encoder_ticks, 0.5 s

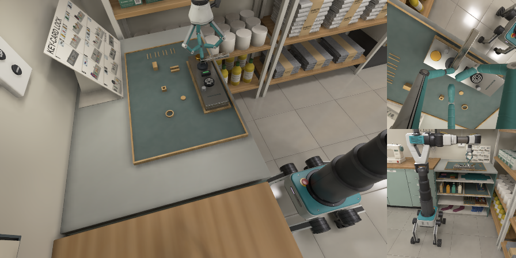R joints 90 74 -96 75 -89 83 91, 517 -527 965, 1 0 -100, 0 100 0, 10, tips 0 3 198, 14 8 145, -13 8 146. Torso joints 413. Base. Camera 673 123 1466, -7 -53 -84, -97 24 -7
3077,2889,951,2902,1040,2992,3083,10,0,3,198,14,8,145,-13,8,146,413,0,0,2048

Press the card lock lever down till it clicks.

3083,2889,955,2904,1038,3004,3084,10,0,-4,202,14,8,145,-14,8,146,412,0,0,2048
